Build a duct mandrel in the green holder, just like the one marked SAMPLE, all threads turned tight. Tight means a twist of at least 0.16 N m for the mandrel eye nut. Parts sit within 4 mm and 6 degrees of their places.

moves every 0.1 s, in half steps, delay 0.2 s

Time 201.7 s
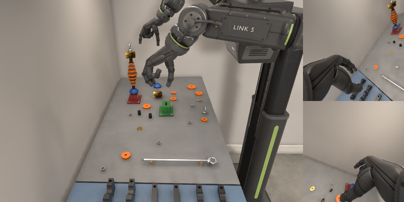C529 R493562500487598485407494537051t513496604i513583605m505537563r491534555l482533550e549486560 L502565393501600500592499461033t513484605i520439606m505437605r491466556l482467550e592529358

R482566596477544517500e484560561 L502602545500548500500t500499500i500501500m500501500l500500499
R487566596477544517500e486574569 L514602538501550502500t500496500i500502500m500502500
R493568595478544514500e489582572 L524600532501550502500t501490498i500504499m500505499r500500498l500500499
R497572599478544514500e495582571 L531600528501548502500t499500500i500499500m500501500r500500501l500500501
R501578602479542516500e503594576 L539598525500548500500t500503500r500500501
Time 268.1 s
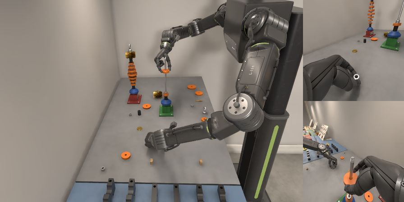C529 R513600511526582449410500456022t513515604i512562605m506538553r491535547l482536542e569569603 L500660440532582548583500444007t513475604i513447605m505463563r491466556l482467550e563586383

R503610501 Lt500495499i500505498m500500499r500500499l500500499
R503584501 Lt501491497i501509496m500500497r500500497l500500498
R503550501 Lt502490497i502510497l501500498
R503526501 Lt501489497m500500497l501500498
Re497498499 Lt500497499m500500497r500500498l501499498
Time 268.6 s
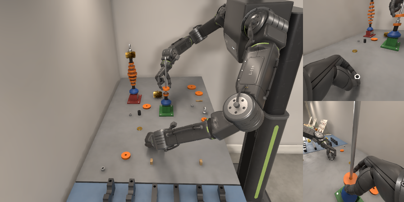C529 R513625511526582449411500455022t513515604i512562605m506538553r491535547l482536542e572578599 L500660440532582548583500444004t513473604i513450605m505463562r492466555l482467549e563586383

Lt500497499i500503499r500500498
Lt499502502i499498502m500500504r500500503l500500503
hold
Lt500500502i500500502
Lt500497500i501503500m500500501
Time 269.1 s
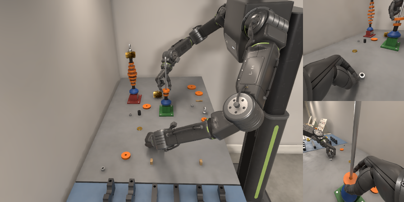C529 R513628511525582449410500456022t513515604i513562605m506538553r491535547l482536542e572578599 L500660441532582548583500444000t513467603i514455605m505463560r492466554l482467549e563586383

Rt501508499i501493499r500501500 L502492499t500505500i500496500
Rt500502500i500498500r500501500 L500468500t500511500i498486500
Rt500499500i500501500r500499500 L495446496500504500500t500516500i499482500
R501498502t500499500i500501500r500499500 L485430490500512500500t500516500i499483500
R497498511t500498500i500502500 L475430484500524500500
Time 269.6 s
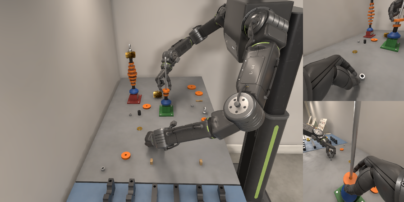C529 R513628511525582449410500456023t513514605i513562606m506538553r491536547l482536542e572578599 L500658440532582547583500444006t513474604i513447606m505463563r492466556l482467550e563586383

R486494533t500497500i500502500 L473442483500534500500
R472494557500502500500t500493500i500507500m500499502r500500501l500499501 L478464489500538500500
R456498581500510500500t499489500i500512500m500499506r500499503l501497503 L496496502500532500500
R443508591500520500500t499485500i500516500m500498506r500499506l500499503 L509518513500522500500
R434524584500532500500t499489500m500500505l500500504 L513520511
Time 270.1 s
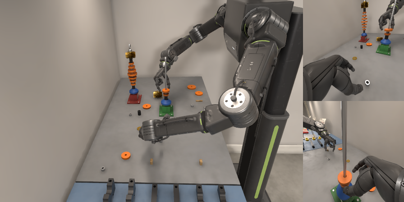C529 R511628515525582449410500456029t513510605i513566606m506538553r491535547l481535543e572577600 L496647438539582542573500432026t513487604i513434606m505463563r492466556l482467550e559581382

R435542568500542500500m500500504l500500504 L511512508500506500500
R433552553501548502500t500499500r500500502
R436560542501550502500r500500502l501499502 L503502501
R439568531501550502500
R446574518501546502500r500500501
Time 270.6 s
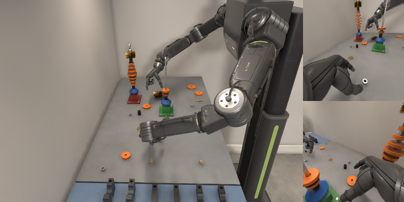C529 R496634531513582444402501479051t512496605i512582606m506536562r492534554l482533549e573576601 L497650439543582538566500425026t513488604i513434606m505463563r492466556l482467550e556583385

R461574499501538502500r500500501l500500501
R478564485501526502500
R490542482
hold
hold
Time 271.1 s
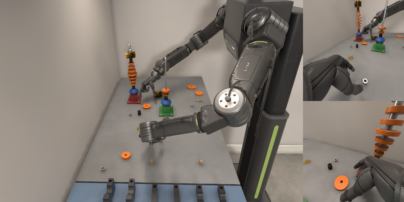C529 R487647533498582443400501504051t512496605i512582606m506536562r492534555l482533550e573586593 L497650439543582538566500425026t513488604i513434606m505463563r492466556l482467550e556583385

R501502497
hold
hold
hold
hold
R502498499
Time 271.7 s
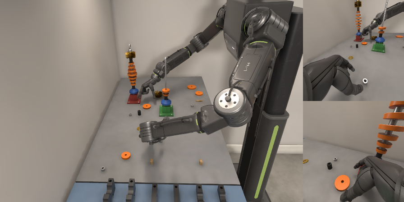C529 R486650532496582443400500507051t512496605i512582606m506536562r492534555l482533550e573589590 L497650439543582538566500425026t513488604i513434606m505463563r492466556l482467550e556583385

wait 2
L513512511t500496500i500504500
L524526519499500498500t500495500i500505500
L530538525t500495500i500506500
L530544525t500496500i500506500
L522542520t500496500i500506500
L517536514t500496500i500506500
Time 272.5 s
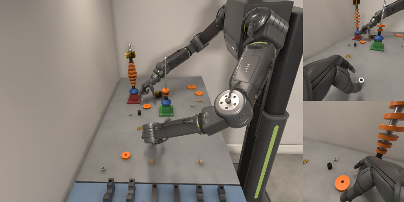C529 R486650532496582443400500507051t512496605i512582606m506536562r492534555l482533550e573589590 L500654442544582538566499425019t513483604i513439606m505463562r492466556l482467550e557585386

R502498499 L508524507t500496500i500507500
L506512503t500496500i501507500
Lt500496500i501507500
L503500501t500496500i501507500
Lt500496500i501507499
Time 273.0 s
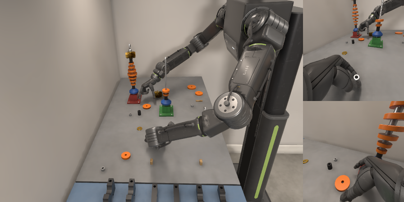C529 R486650532496582443400500507051t512496605i512582606m506536562r492534555l482533550e573589590 L503660444544582538566499425008t513477605i513449606m505463562r492466556l482467550e558588389

Lt500497499i500505498
Lt500492497i501508496m500500498r500500498l500500498
Lt501487496i502512495m500500497
Lr500500497
Lm500500497l501500498
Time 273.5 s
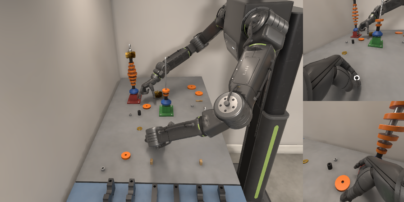C529 R486650532496582443400500507051t512496605i512582606m506536562r492534555l482533550e573589590 L503660444544582538566499425005t513476604i514453605m505463561r492466555l482467549e558588389

Lr500500498
Lm500500497r500500498l501500498
Lr500500498l500500498
hold
L502494499m500500498r500500498l500500498
L503474501e497482486
L502446504e500470470
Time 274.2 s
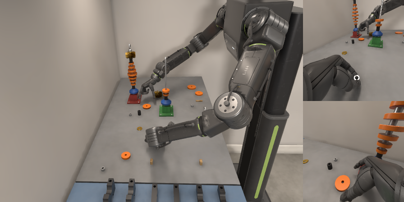C529 R486650532496582443400500507051t512496605i512582606m506536562r492534555l482533550e573589590 L503660444544582538566499425005t513475604i514453605m505463556r492466550l482467545e558588389

L501414513m500500498r500499498l500499499e500456459
L501388527e498450455
L500376546500498500500e493448463
L501372564e486452474
L499374578503496501500e479458486
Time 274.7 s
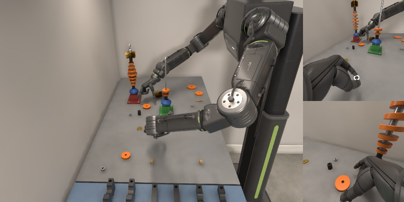C529 R486650531496582443400500507051t512496605i512582606m506536562r492534555l482533550e573589590 L502646446543582537566499425005t512475604i514453605m505463554r492466548l482466544e558582383

L499376585503496501500
L499378590502496499500
L498378592502496499500t503488497m500499499r500499499l500499499
L498378592502496499500
L498380592502496499500
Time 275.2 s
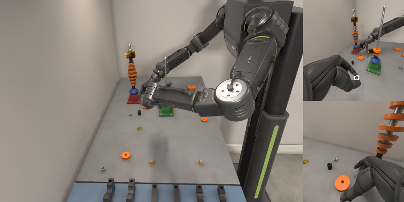C529 R486650532496582443400500506051t512496605i512582606m506536562r492534555l482533550e573589590 L501624460542582538568500427005t512475604i514453605m505463553r492465548l482466544e554573380

L498380592503496501500
L498380592501496502500
L502380595501496502500e437464548
L507384596500496500500e434460554
L520394599
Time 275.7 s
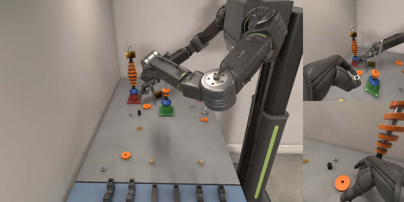C529 R486650532496582443400500507051t512496605i512582606m506536562r492534555l482533550e573589590 L500598481541582540570500429005t514475604i514453605m505462553r492465547l482465543e544568385

L533408598502496499500
L545432590
L548456574
L538476548
L522488524501500502500
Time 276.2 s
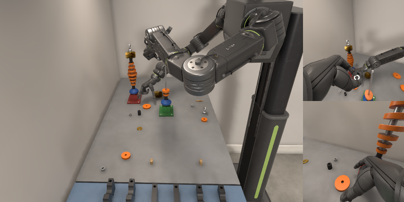C529 R486650532496582443400500507051t512496605i512582606m506536562r492534555l482533550e573589590 L505579500540582541572500430005t514475604i514453605m505462553r492465547l482465543e532561397

hold
hold
R502498499 L502498499
hold
R501500497t500502500i500498500 L503498501
R500512484t500504500i500496500 L513498511
